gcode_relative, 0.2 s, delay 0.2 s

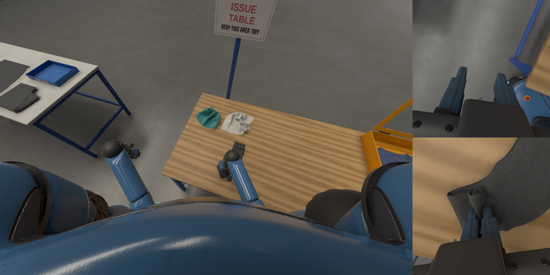R 357 -116 22, -1 7 -100, 16 -99 -7, 8. L 400 403 192, 32 15 -93, -15 -97 -21, 42. Base. Head 0 60. Camera 97 0 898, 50 0 -87, 0 -100 0

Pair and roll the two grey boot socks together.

T1 G91 G1 X0.0 Y0.6 Z2.7 A-0.5 B0.0 C0.0 S6.8
